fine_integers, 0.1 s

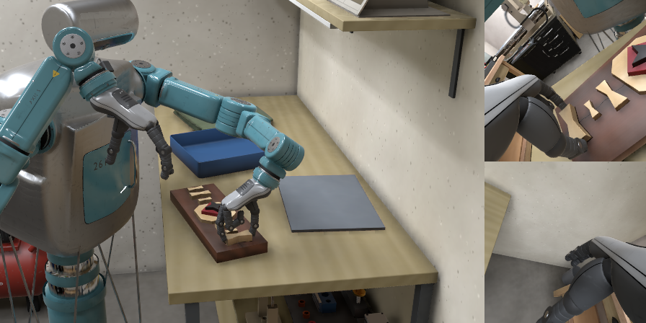R 462 -329 1154, 0 0 -100, 100 0 0, 96, tips 15 -12 123, 21 106 124, 4 106 125. L 512 -17 869, -1 -1 -100, 68 73 -1, 37, tips 16 -10 124, 15 -80 125, 6 -44 63. Base. Camera 1051 -1198 1588, -38 84 -38, 91 41 1
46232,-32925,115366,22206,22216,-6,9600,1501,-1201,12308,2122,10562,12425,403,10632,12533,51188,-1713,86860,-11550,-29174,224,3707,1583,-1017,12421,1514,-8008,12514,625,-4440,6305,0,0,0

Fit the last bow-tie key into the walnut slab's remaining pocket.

46233,-32925,115366,22205,22217,-6,9600,1500,-1198,12309,2123,10560,12426,403,10630,12534,51187,-1712,86660,-11550,-29172,219,2178,1583,-3017,12221,1726,-6160,12234,627,-4448,6304,1,0,0
